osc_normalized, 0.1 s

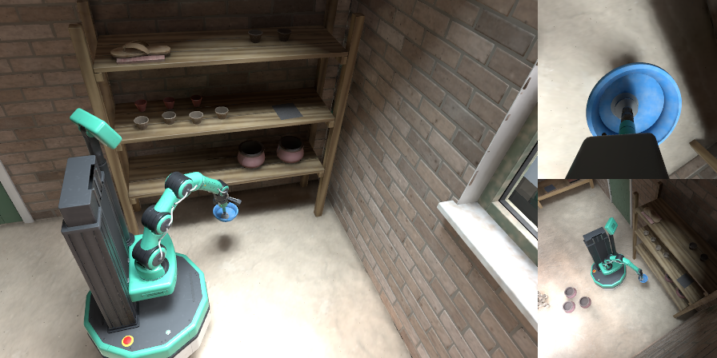R 430 347 321, 10 19 -98, 45 87 22, 0. Camera 227 -1022 1847, 23 71 -67, 96 -26 5

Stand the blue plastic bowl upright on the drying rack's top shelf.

[-0.001, 0.001, 0.061, 0.000, 0.000, 0.000, 1.00]
